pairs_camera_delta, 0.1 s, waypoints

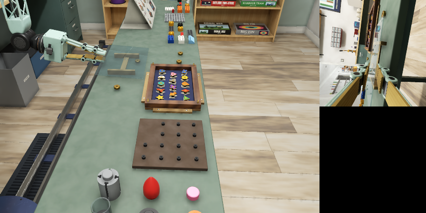R -270 -230 1221, 98 20 8, -21 78 59, 21. Base. Camera 589, 0 -80 -60

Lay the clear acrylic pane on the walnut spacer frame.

position x=+0 y=+0 z=+0 rotation rx=-0.1 ry=+2.3 rz=-3.1 grip=-1 | base forward=+0 left=+0 turn_left=+0.0
